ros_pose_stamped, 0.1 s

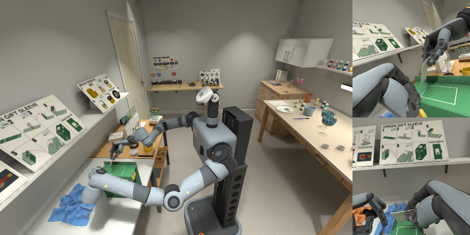R 657 -73 304, 52 48 -71, 80 -57 20, 0, tips 17 41 123, 24 52 124, 6 45 66, -13 43 59. L 706 4 251, -13 -56 -82, -46 76 -45, 0, tips 31 -41 81, 24 -49 124, 6 -44 75, -13 -40 67. Base. Camera 397 683 924, -17 -86 -48, -97 23 -6
right_pose: {position: {x: 0.6574, y: -0.0733, z: 0.3036}, orientation: {x: -0.805, y: -0.456, z: -0.370, w: 0.087}}
right_gripper: {position: 0.0000}
right_thumb: {thumb_x: 0.0172, thumb_y: 0.0411, thumb_z: 0.1233}
right_index: {index_x: 0.0240, index_y: 0.0523, index_z: 0.1242}
right_middle: {middle_x: 0.0056, middle_y: 0.0448, middle_z: 0.0661}
right_ring: {ring_x: -0.0135, ring_y: 0.0425, ring_z: 0.0585}
left_pose: {position: {x: 0.7056, y: 0.0044, z: 0.2513}, orientation: {x: 0.211, y: -0.930, z: 0.273, w: 0.130}}
left_gripper: {position: 0.0000}
left_thumb: {thumb_x: 0.0310, thumb_y: -0.0406, thumb_z: 0.0814}
left_index: {index_x: 0.0237, index_y: -0.0492, index_z: 0.1238}
left_middle: {middle_x: 0.0056, middle_y: -0.0440, middle_z: 0.0751}
left_ring: {ring_x: -0.0131, ring_y: -0.0400, ring_z: 0.0667}
base: {forward: 0.0000, left: 0.0000, turn_left: 0.000}

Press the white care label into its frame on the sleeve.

right_pose: {position: {x: 0.6569, y: -0.0734, z: 0.3028}, orientation: {x: -0.805, y: -0.456, z: -0.370, w: 0.087}}
right_thumb: {thumb_x: 0.0190, thumb_y: 0.0439, thumb_z: 0.1217}
right_index: {index_x: 0.0239, index_y: 0.0478, index_z: 0.1226}
right_middle: {middle_x: 0.0056, middle_y: 0.0448, middle_z: 0.0662}
right_ring: {ring_x: -0.0135, ring_y: 0.0425, ring_z: 0.0586}
left_pose: {position: {x: 0.7056, y: 0.0045, z: 0.2517}, orientation: {x: 0.211, y: -0.930, z: 0.273, w: 0.130}}
left_thumb: {thumb_x: 0.0295, thumb_y: -0.0401, thumb_z: 0.0796}
left_index: {index_x: 0.0236, index_y: -0.0514, index_z: 0.1248}
left_middle: {middle_x: 0.0056, middle_y: -0.0437, middle_z: 0.0753}
left_ring: {ring_x: -0.0130, ring_y: -0.0401, ring_z: 0.0672}
base: {forward: -0.0001, left: 0.0000, turn_left: 0.000}
